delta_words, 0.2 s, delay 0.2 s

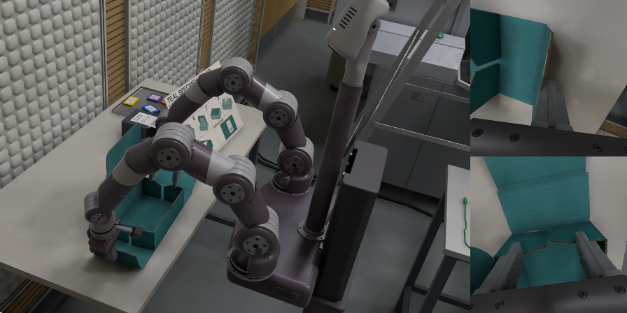R -122 1039 1380, -2 100 1, 95 2 -30, 73. L -228 1060 1041, 8 97 25, -27 26 -93, 0. Base. Camera 1125, 6 55 83, 99 -11 0

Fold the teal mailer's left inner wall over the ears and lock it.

R down 11 tipright 1 open 1 L right 11 up 20 away 43 tipaway 3 tipright 1 open 1 B500500500
